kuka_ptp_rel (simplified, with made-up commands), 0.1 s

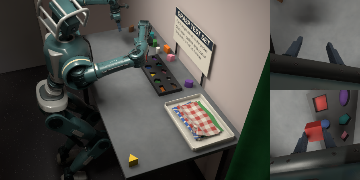R joints 101 9 -91 75 101 -94 -22, 490 11 116, -2 1 -100, 100 -3 -2, 39. L joints 118 71 -103 108 97 -92 27, 439 349 144, 16 0 -99, -17 -98 -3, 66. Torso joints 268. Base. Camera -108 -1516 1247, 25 71 -66, 94 -33 0

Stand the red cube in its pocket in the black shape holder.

R: PTP_REL {A1 -0.01, A2 -0.06, A3 -0.01, A4 -0.08, A5 0.00, A6 -0.01, A7 -0.02}
R: GRIP(0.1)
L: PTP_REL {A1 -0.02, A2 0.02, A3 -0.01, A4 -0.04, A5 0.00, A6 0.03, A7 -0.05}
SET_base({forward 3.0, left 0.0, turn_left 0.01})
